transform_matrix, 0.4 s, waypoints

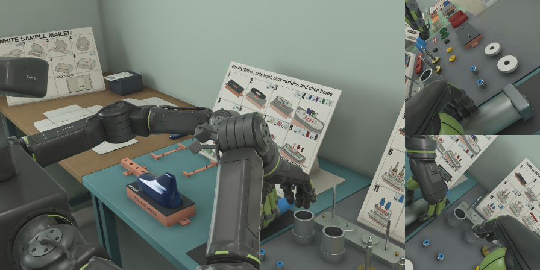R 400 -344 163, 0 1 -100, 98 18 1, 96, tips 15 -12 123, 21 106 124, 4 106 125, -13 107 122, -28 104 102. L 469 -188 39, -8 1 -100, 1 100 1, 37, tips 16 -20 124, 21 -72 126, 4 -72 125, -12 -72 121, -27 -67 109. Base. Camera -121 -867 641, 53 75 -40, 80 -60 -6
right matrix: -0.178 0.984 0.004 0.400 0.984 0.178 0.008 -0.344 0.007 0.005 -1.000 0.163; gripper: 0.096; thumb: 0.015 -0.012 0.123; index: 0.021 0.106 0.124; middle: 0.004 0.106 0.125; ring: -0.013 0.107 0.122; little: -0.028 0.104 0.102
left matrix: -0.997 0.011 -0.082 0.469 0.011 1.000 0.008 -0.188 0.082 0.007 -0.997 0.039; gripper: 0.037; thumb: 0.016 -0.020 0.124; index: 0.021 -0.072 0.126; middle: 0.004 -0.072 0.125; ring: -0.012 -0.072 0.121; little: -0.027 -0.067 0.109
base: 0.000 0.000 0.000

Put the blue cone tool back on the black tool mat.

right matrix: -0.178 0.984 0.004 0.400 0.984 0.178 0.009 -0.344 0.008 0.006 -1.000 0.163
left matrix: -0.997 0.012 -0.083 0.469 0.011 1.000 0.008 -0.188 0.083 0.007 -0.997 0.035; gripper: 0.022; thumb: 0.018 -0.054 0.112; index: 0.020 -0.053 0.120; middle: 0.005 -0.062 0.122; ring: -0.012 -0.067 0.121
